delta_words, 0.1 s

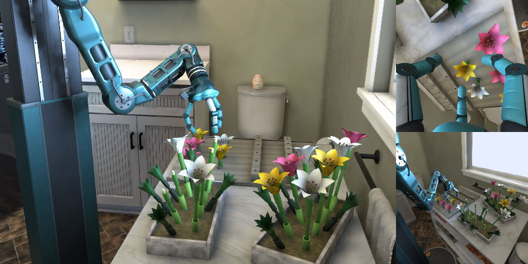R 32 418 1297, 17 97 -14, -34 20 92, 82, tips 0 -49 153, 43 25 153, -43 25 153. Base. Camera 585, 0 32 95, 100 0 0

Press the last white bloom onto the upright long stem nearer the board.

R right 23 down 16 away 45 tipaway 3 ccw 1 tipleft 3 open 1t500500500i500500500m500500500 B500500500
